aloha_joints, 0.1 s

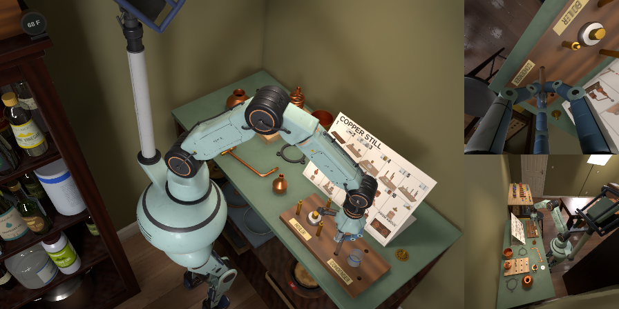R joints 59 34 92 5 52 -72, 283 -464 1007, 0 0 -100, 98 18 0, 8, tips 0 -9 146, 11 6 146, -12 7 146. Torso joints 318. Base. Camera -386 -792 2157, 38 54 -75, 82 -57 0
[1.025, 0.601, 1.602, 0.085, 0.905, -1.260, 0.05, 0.000, -0.009, 0.146, 0.011, 0.006, 0.146, -0.012, 0.007, 0.146, 0.318, 0.000, 0.000, 0.000]

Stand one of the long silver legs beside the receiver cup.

[1.023, 0.608, 1.607, 0.086, 0.894, -1.258, 0.00, 0.000, 0.004, 0.139, -0.008, -0.004, 0.134, 0.006, -0.002, 0.135, 0.318, 0.000, 0.000, 0.000]
